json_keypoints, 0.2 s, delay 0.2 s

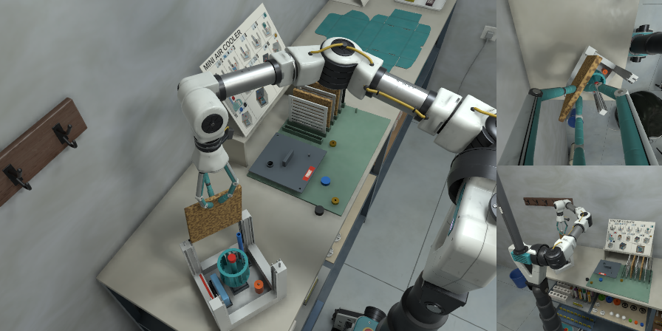R 579 100 355, 3 8 -100, -85 52 1, 17, tips 0 -13 200, 14 7 200, -13 7 200. Base. Camera 160 542 1217, 36 -52 -78, -87 -49 -7
{"arm": {"points": [574.7, 90.6, 474.3, 594.4, 90.9, 354.5, 563.2, 110.0, 355.0], "thumb": [0.0, -13.5, 200.2], "index": [13.8, 6.9, 200.0], "middle": [-13.4, 7.2, 200.4]}, "base": [0.0, 0.0, 0.000]}

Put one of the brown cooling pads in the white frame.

{"arm": {"points": [579.8, 98.8, 469.3, 589.8, 98.9, 349.2, 571.4, 110.2, 349.6], "thumb": [0.0, -5.4, 198.0], "index": [13.5, 1.2, 199.0], "middle": [-12.4, 1.1, 199.4]}, "base": [0.0, 0.1, 0.000]}
